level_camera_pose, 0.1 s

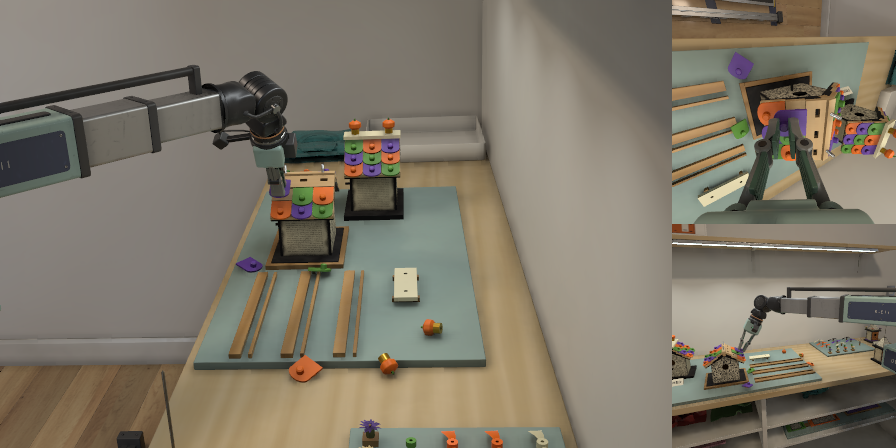R -140 543 1622, 3 88 48, 10 -48 87, 11. Base. Camera 730, -2 36 93, 100 5 0
R465636656503588548510452587011 B500500500

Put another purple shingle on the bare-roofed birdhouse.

R465638658504587549507451587000
